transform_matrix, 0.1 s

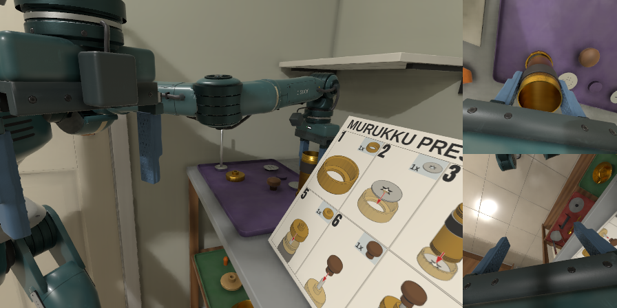R 416 15 230, 0 0 -100, 0 100 0, 110. L 467 571 108, 0 0 -100, -83 56 0, 59. Camera 628 -105 330, -50 82 -28, 85 53 3
right matrix: -1.000 0.000 0.000 0.416 0.000 1.000 0.000 0.015 0.000 0.000 -1.000 0.230; gripper: 0.110
left matrix: -0.562 -0.827 -0.004 0.467 -0.827 0.562 0.002 0.571 0.001 0.004 -1.000 0.108; gripper: 0.059

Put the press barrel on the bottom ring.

right matrix: -1.000 0.001 0.000 0.416 0.001 1.000 0.000 0.015 0.000 0.000 -1.000 0.230
left matrix: -0.563 -0.826 -0.005 0.467 -0.826 0.563 0.001 0.570 0.001 0.004 -1.000 0.093; gripper: 0.044
